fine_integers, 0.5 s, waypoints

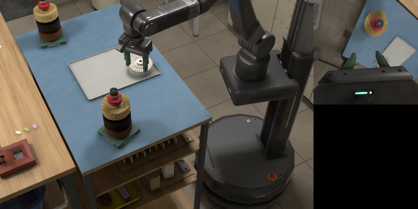R 604 199 332, 0 0 -100, 80 -60 0, 60. Base. Camera 730 1383 1428, -11 -66 -74, -98 18 -2
60443,19909,33234,28123,13983,31,5997,0,0,0

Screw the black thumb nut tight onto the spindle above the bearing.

59625,19669,33344,28124,13988,-40,5997,0,2,-2
